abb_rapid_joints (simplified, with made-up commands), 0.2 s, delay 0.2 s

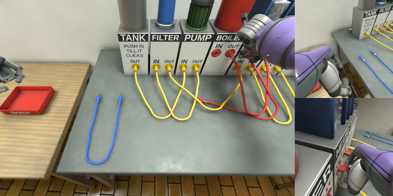R joints 100 43 -90 60 43 -74 128, 670 -437 120, 44 0 -90, -3 -100 -2, 1, tips 15 37 104, 18 61 107, 7 45 63, -10 44 56. L joints 32 72 4 93 98 -82 5, 425 397 191, -26 -41 -87, -96 18 21, 16, tips 17 -25 106, 17 -69 108, 6 -43 74, -10 -40 66. Torso joints 471. Base. Head 0 52. Camera 143 0 503, 62 0 -79, 0 -100 0
T_ROB_R: MoveAbsJ [100.2,43.2,-89.8,59.5,42.6,-74.1,128.2], v10, fine, tool0;
T_ROB_R: g_MoveTo 1.4;
T_ROB_R: Set_thumb [15.0,36.8,104.1];
T_ROB_R: Set_index [18.1,60.9,107.4];
T_ROB_R: Set_middle [6.5,45.5,62.9];
T_ROB_R: Set_ring [-10.1,43.6,55.8];
T_ROB_L: MoveAbsJ [32.4,72.2,4.3,93.0,98.4,-82.3,4.6], v10, fine, tool0;
T_ROB_L: g_MoveTo 15.9;
T_ROB_L: Set_thumb [16.9,-25.1,106.0];
T_ROB_L: Set_index [17.1,-68.6,107.5];
T_ROB_L: Set_middle [6.1,-43.5,74.2];
T_ROB_L: Set_ring [-10.0,-40.4,66.2];
Set_torso [471.0];
Set_base [0.0,0.0,0.0];
Set_head [0.0,51.9];

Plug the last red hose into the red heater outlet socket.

T_ROB_R: MoveAbsJ [100.3,43.4,-89.7,59.7,42.9,-74.7,127.5], v10, fine, tool0;
T_ROB_R: g_MoveTo 0.0;
T_ROB_R: Set_thumb [21.5,60.6,88.3];
T_ROB_R: Set_index [24.1,34.7,89.3];
T_ROB_R: Set_middle [6.5,45.4,62.9];
T_ROB_R: Set_ring [-10.1,43.6,55.9];
T_ROB_L: MoveAbsJ [32.0,72.3,4.7,93.2,98.5,-82.3,4.7], v10, fine, tool0;
T_ROB_L: g_MoveTo 16.0;
T_ROB_L: Set_thumb [17.0,-24.9,106.0];
T_ROB_L: Set_index [17.0,-68.4,107.5];
T_ROB_L: Set_middle [6.1,-43.4,74.2];
T_ROB_L: Set_ring [-10.0,-40.4,66.3];
Set_base [-0.4,-0.1,-0.1];
Set_head [0.1,51.9];
